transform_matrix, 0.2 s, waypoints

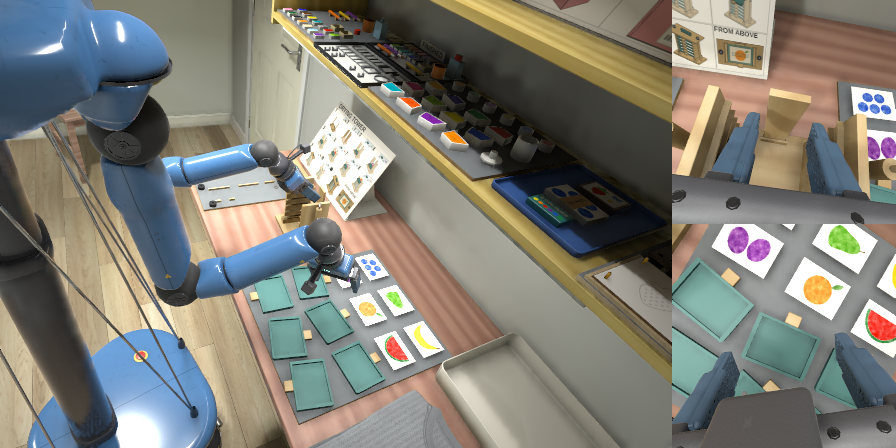R 473 -359 169, 40 6 -91, 47 -87 15, 94. L 623 -43 182, 69 -18 -70, -25 -97 0, 46. Base. Camera -80 -832 954, 56 53 -64, 77 -62 17
right matrix: 0.785 0.471 0.402 0.473 0.492 -0.869 0.058 -0.359 0.376 0.152 -0.914 0.169; gripper: 0.094
left matrix: 0.675 -0.253 0.693 0.623 -0.173 -0.967 -0.185 -0.043 0.717 0.005 -0.697 0.182; gripper: 0.046
base: 0.000 0.000 0.000

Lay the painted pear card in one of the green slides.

right matrix: 0.723 0.603 0.337 0.498 0.616 -0.784 0.081 -0.350 0.313 0.149 -0.938 0.151; gripper: 0.078
left matrix: 0.696 -0.185 0.694 0.595 -0.095 -0.982 -0.165 -0.033 0.712 0.049 -0.700 0.207; gripper: 0.052
